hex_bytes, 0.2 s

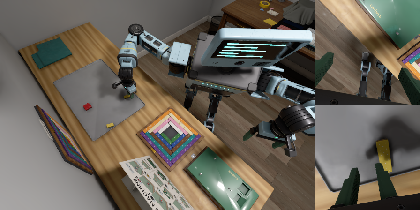R -157 894 640, 1 100 -1, -58 1 81, 28. L 451 652 237, 0 100 0, -97 0 26, 110. Base. Camera 948, 2 85 53, 100 -3 0

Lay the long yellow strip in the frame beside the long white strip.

82F92D84E7FD80480DBF7800800800800800800000800800800
